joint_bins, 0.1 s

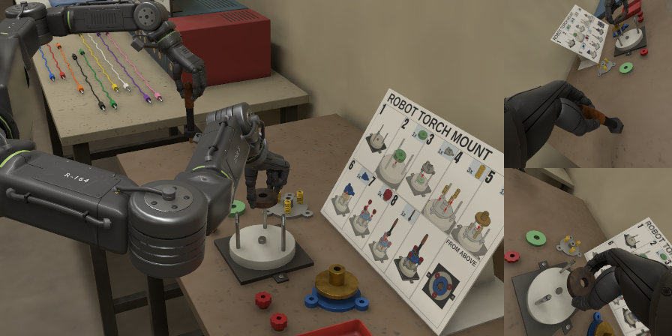R joints 80 42 -83 110 63 -60 33, 526 -68 138, 1 0 -100, 78 62 0, 48, tips 13 8 105, 20 69 105, 5 69 105, -8 34 49, -18 34 44. L joints 101 87 -97 109 104 -58 -21, 463 361 189, 0 0 -100, -76 65 0, 15, tips 13 -24 105, 18 -53 106, 4 -50 105, -10 -45 102, -23 -46 92. Torso joints 706. Base. Camera 260 -1041 715, 22 86 -46, 97 -25 -2

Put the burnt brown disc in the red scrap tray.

127 136 130 127 137 132 112 106 128 128 128 128 128 128 128 128 128 128 128 128 128 128 128 128 128 128 128 128 128 128 0 128 128 128 128 128 128 128 128 128 128 128 128 128 128 128 128 128 128 128
